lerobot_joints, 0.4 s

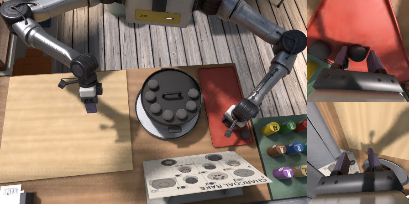R joints 101 54 -97 118 -110 71 -32, 546 -229 199, 52 9 -85, -83 -14 -53, 50. L joints 90 62 -107 99 87 -74 -3, 507 388 29, 0 0 -100, -64 -77 0, 54. Torso joints 424. Base. Camera 859 -19 1075, -37 3 -93, -7 100 6
{"right_j1.pos": 101.3, "right_j2.pos": 54.3, "right_j3.pos": -96.7, "right_j4.pos": 117.7, "right_j5.pos": -109.9, "right_j6.pos": 70.6, "right_j7.pos": -31.8, "right_grip.pos": 53, "left_j1.pos": 90.5, "left_j2.pos": 62.4, "left_j3.pos": -106.8, "left_j4.pos": 99.4, "left_j5.pos": 87.3, "left_j6.pos": -73.8, "left_j7.pos": -2.6, "left_grip.pos": 57, "t1.pos": 423.8, "forward.pos": 0.0, "left.pos": 0.0, "turn_left.pos": 0.0}

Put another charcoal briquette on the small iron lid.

{"right_j1.pos": 101.3, "right_j2.pos": 54.3, "right_j3.pos": -96.7, "right_j4.pos": 117.7, "right_j5.pos": -109.9, "right_j6.pos": 70.6, "right_j7.pos": -31.8, "right_grip.pos": 53, "left_j1.pos": 90.5, "left_j2.pos": 62.4, "left_j3.pos": -106.8, "left_j4.pos": 99.5, "left_j5.pos": 87.3, "left_j6.pos": -73.8, "left_j7.pos": -2.6, "left_grip.pos": 33, "t1.pos": 423.8, "forward.pos": -0.1, "left.pos": 0.0, "turn_left.pos": 0.0}
